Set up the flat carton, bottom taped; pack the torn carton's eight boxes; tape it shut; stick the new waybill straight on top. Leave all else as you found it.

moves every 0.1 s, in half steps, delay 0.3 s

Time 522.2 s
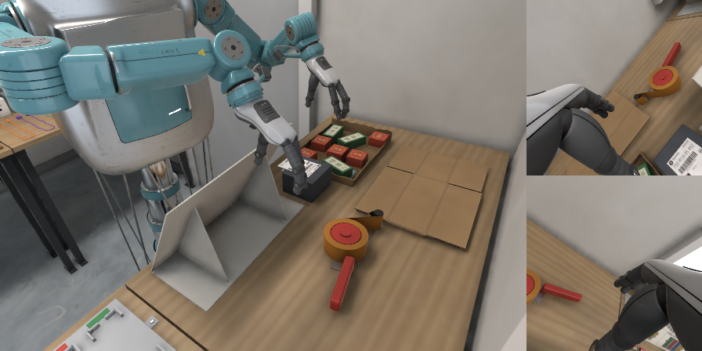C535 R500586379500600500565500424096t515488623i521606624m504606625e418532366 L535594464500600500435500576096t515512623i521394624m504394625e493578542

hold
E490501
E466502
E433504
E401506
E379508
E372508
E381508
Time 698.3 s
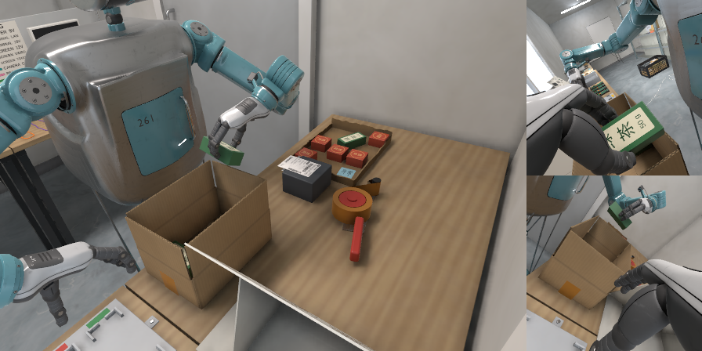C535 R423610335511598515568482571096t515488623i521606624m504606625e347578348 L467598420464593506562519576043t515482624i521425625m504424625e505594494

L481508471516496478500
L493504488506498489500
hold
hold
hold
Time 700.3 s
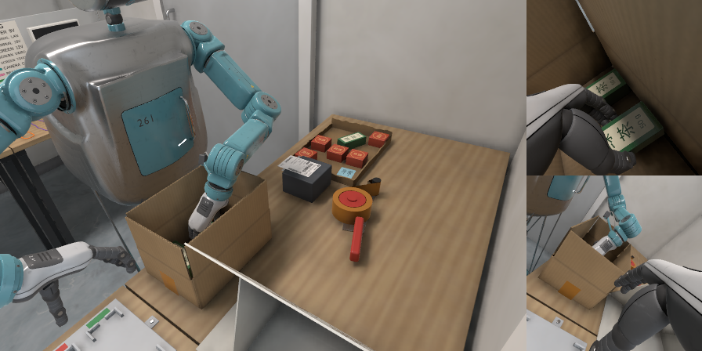C535 R423610335511598515568481571096t515488623i521606624m504606625e347578348 L454651407501593536559471575043t515482624i521425625m504423625e491599474

hold
Lt500492499i499505499m501503499
Lt501500500i500501500m500501500
Lt500501500i500499500m500499500
Lt500501500i500498500m500498500
L500500500t500501500i500498500m500497500
Lt500502500i500497500m500497500
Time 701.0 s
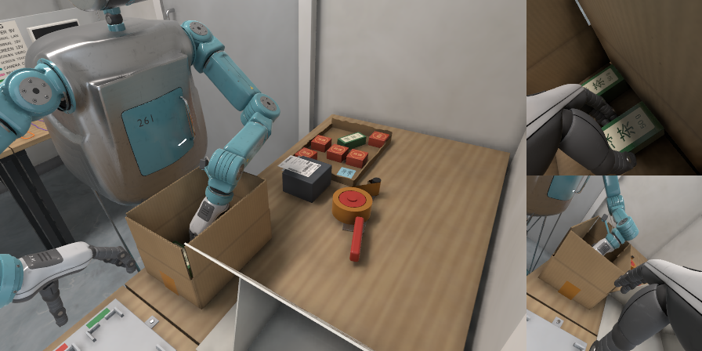C535 R423610335511598515568481571096t515488623i521606624m504606625e347578348 L454653407501594535559471575045t515484624i521424625m504423625e491600474

Lt500507500i500494500m500494500
Lt500506500i500494500
Lm500497500
hold
L500486500
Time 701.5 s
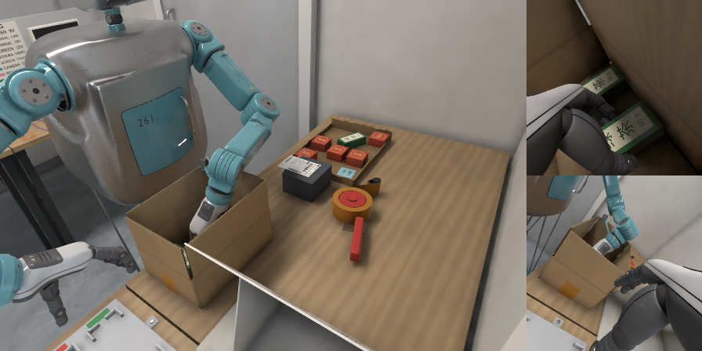C535 R423610335511598515568481571096t515488623i521606624m504606625e347578348 L454653407501594535559471575055t515488624i521418625m504417625e491600474

L500462500
L500432500e521470493
L500406500e525458487
L500380500e525448482
L500358500
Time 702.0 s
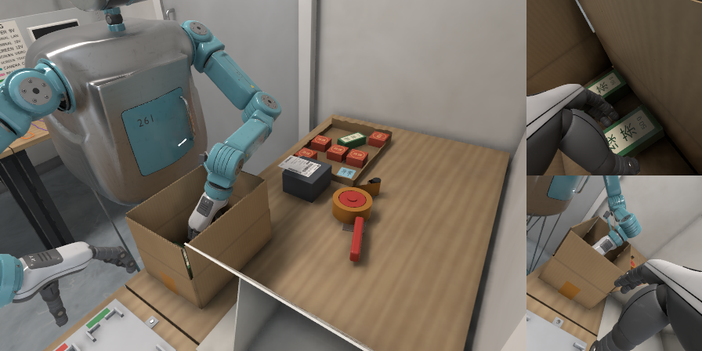C535 R423610335511598515568481571096t515488623i521606624m504606625e347578348 L454649406501594535559471575060t515491624i521416625m504416625e491599474

L507346506499500503500
L520344515497498508500
L550366539491494519500e554444544
L590400572481492532500e574476609
L618440599475488537500e568516656
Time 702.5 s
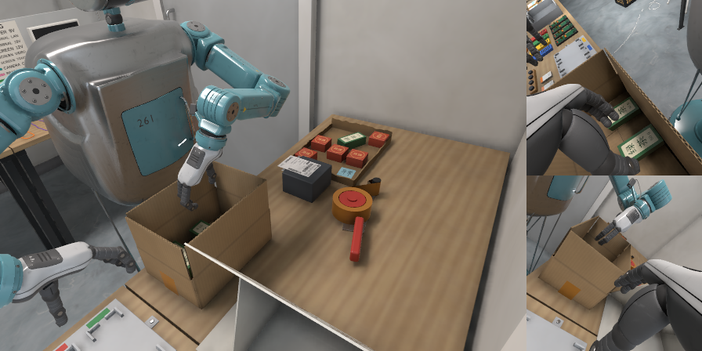C535 R423610335511598515568481571096t515488623i521606624m504606625e347578348 L455613407500594534559473576060t515491624i521416625m504416625e498585470

L625474616473486534500e542542676
L621502622474486525500e514550677
L616522626477488517500
L609538629480488509500
L604548631484488503500
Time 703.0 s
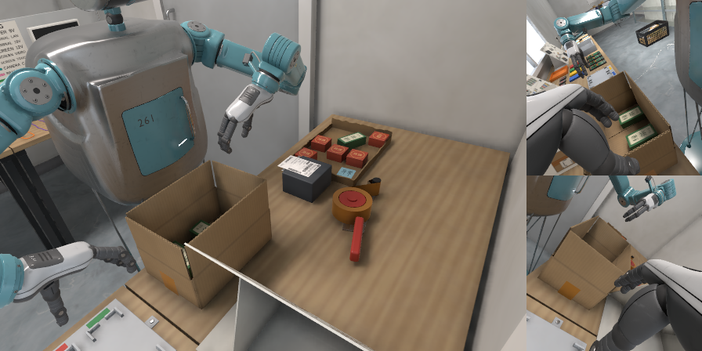C535 R423610335511598515568481571096t515488623i521606624m504606625e347578348 L479593429473595513555504584060t515491624i521416625m504416625e513582498

L597554632486488497500
L595558631488490492500
L590562631490492487500
L587566632494494481500
L583566634498498477500
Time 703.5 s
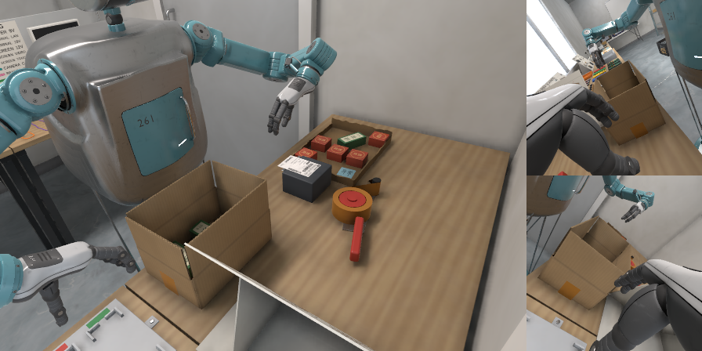C535 R423610335512598515568481571096t515488623i521606624m504606625e347578348 L506604462469595492545522587060t515491624i521416625m504416625e506587541

L581566635501502473500
L580566633502506471500e475452544
L577564630505508467500e486462528
L568558621508510468500e490476517
L557556604509514470500
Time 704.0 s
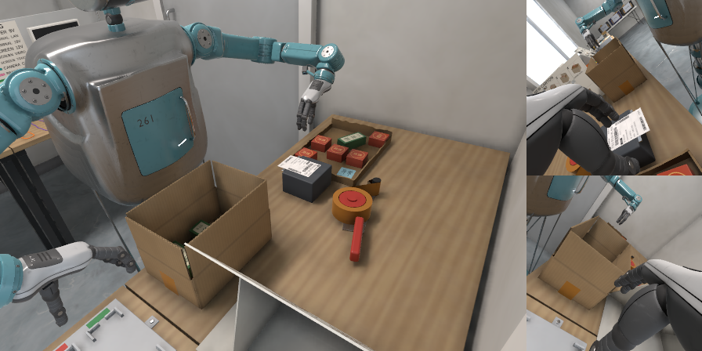C535 R423610335511598515568481571096t515488623i521606624m504606625e347578348 L529620496487598487547518586060t515491624i521416625m504416625e495577564

L542554576507512477500
L525556546507506486500
L510546524
L504524509503502497500
hold
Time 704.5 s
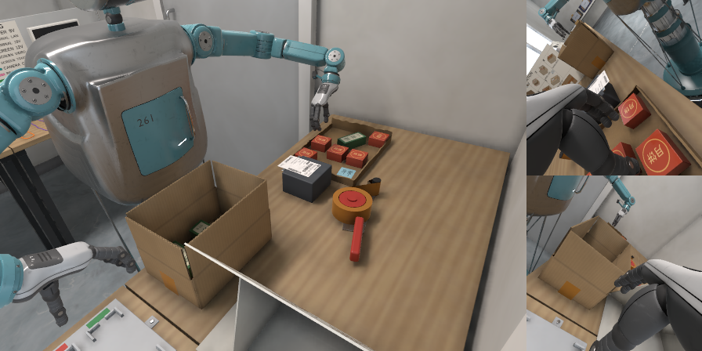C535 R423610335511598515568481571096t515488623i521606624m504606625e347578348 L544634521509599490557503582060t515491624i521416625m504416625e493573568

hold
hold
L498520501t500503500i500497500m500497500
L498540501
L500554500
L500558500
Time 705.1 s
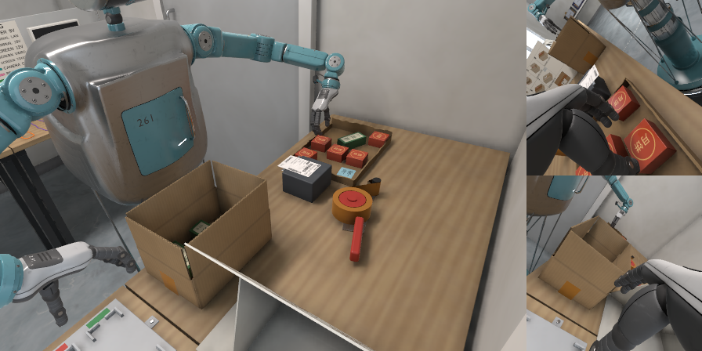C535 R423610335511598515568481571096t515488623i521606624m504606625e347578348 L545638523511599492558500581060t515491624i521416625m504416625e492576567

L500550500
L500536500
L500518500
L500506500
hold
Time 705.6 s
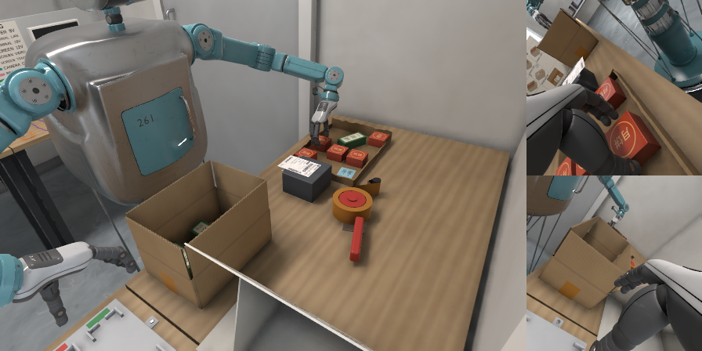C535 R423610335511598515568481571096t515488623i521606624m504606625e347578348 L545651523511599492558500581065t515493624i521413625m504413625e492584563

hold
Lt500495500i500505500m500505500
L500500500
Lt500495500i500505500m500505500
Lt500501500i500505500m500505500
Lt500501500i500505500m500505500
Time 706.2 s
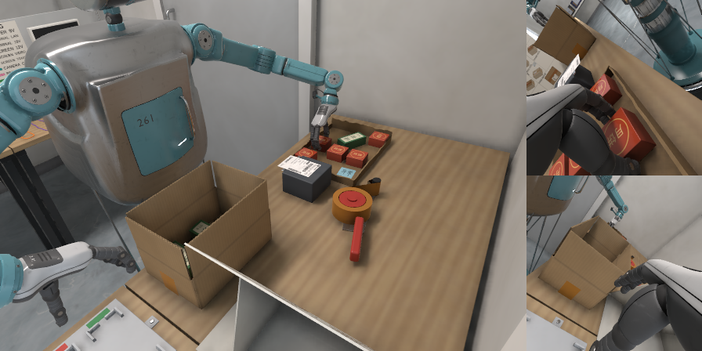C535 R423610335511598515568481571096t515488623i521606624m504606625e347578348 L545653523511599492558500581061t515491624i521415625m504415625e492585562

Lt500497500i500501500m500501500
Lt500489500i500503500
Lt501482498i500506499m500502499
L500490500t501483498i500509499m500504499
L500472500t501483498i499511499m500507499
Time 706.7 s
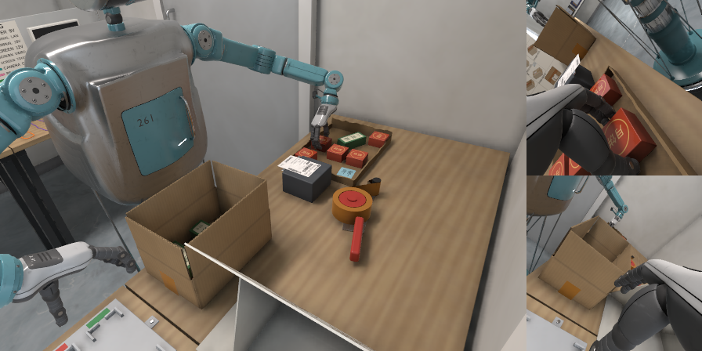C535 R423610335511598515568481571096t515488623i521606624m504606625e347578348 L545653523511599492558500581056t515491624i521420625m504420626e492585562

L498448495i499512499m500508499
L492430486498498501500
L478424459495498504500e498450525
L459428426491496510500
L442434399490496513500
